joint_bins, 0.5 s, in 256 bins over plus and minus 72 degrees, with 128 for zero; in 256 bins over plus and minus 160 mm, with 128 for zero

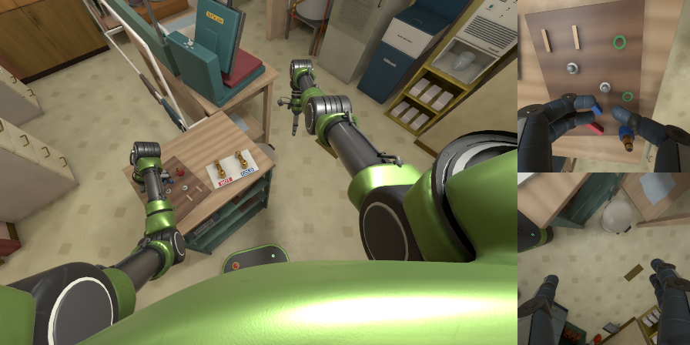R joints 10 57 21 1 -112 2, 689 -327 167, 10 -2 -100, 97 -21 10, 126, tips 0 -75 146, 12 74 147, -12 74 147. L joints 7 13 83 -36 -105 -80, 525 331 94, 3 -6 -100, -41 91 -7, 19, tips 0 18 128, 12 -18 130, -12 -18 130. Torso joints 795. Base. Camera 96 -15 919, 42 -10 -90, -23 -97 0

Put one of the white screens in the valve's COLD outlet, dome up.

128 128 128 128 128 128 255 128 128 128 128 128 128 128 128 128 128 128 127 128 129 129 45 128 128 128 128 128 128 128 128 128 128 128 128 128
